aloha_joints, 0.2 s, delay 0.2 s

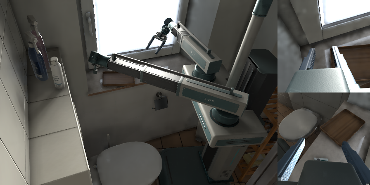R joints 76 47 63 49 -112 -108, 318 -539 211, 59 53 -61, 67 -74 0, 80. L joints -31 187 187 49 -65 -70, 711 -427 214, 0 -80 -60, -100 0 0, 36. Torso joints 673. Camera 614 931 1126, -11 -74 -67, -99 11 4
[-0.549, 0.187, 0.187, 0.856, -1.139, -1.222, 0.45, 1.318, 0.047, 0.063, 0.856, -1.947, -1.877, 1.00, 0.673]

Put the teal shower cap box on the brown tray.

[-0.547, 0.187, 0.187, 0.877, -1.135, -1.232, 0.45, 1.323, 0.048, 0.064, 0.873, -1.956, -1.874, 1.00, 0.625]
